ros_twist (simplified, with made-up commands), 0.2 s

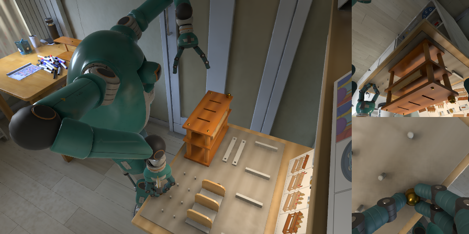R 214 -434 22, -1 1 -100, -97 -23 0, 9, tips 0 -13 145, 12 13 146, -12 12 146. L 328 34 250, 12 -48 -87, 98 20 3, 126, tips 0 75 145, 12 -74 147, -12 -74 147. Base. Camera 323 -867 753, -6 75 -66, 100 4 -5

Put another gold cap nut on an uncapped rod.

right_twist: {linear: {x: 0.010, y: 0.017, z: 0.069}, angular: {x: -0.04, y: 0.01, z: 0.26}}
right_gripper: {position: 0.000}
right_thumb: {thumb_x: 0.000, thumb_y: 0.000, thumb_z: 0.000}
right_index: {index_x: 0.000, index_y: -0.006, index_z: 0.002}
right_middle: {middle_x: 0.000, middle_y: 0.000, middle_z: 0.000}
left_twist: {linear: {x: 0.000, y: 0.000, z: 0.000}, angular: {x: 0.00, y: 0.00, z: 0.00}}
left_gripper: {position: 0.126}
left_thumb: {thumb_x: 0.000, thumb_y: 0.000, thumb_z: 0.000}
left_index: {index_x: 0.000, index_y: 0.000, index_z: 0.000}
left_middle: {middle_x: 0.000, middle_y: 0.000, middle_z: 0.000}
cmd_vel: {linear: {x: 0.000, y: 0.000}, angular: {z: 0.00}}
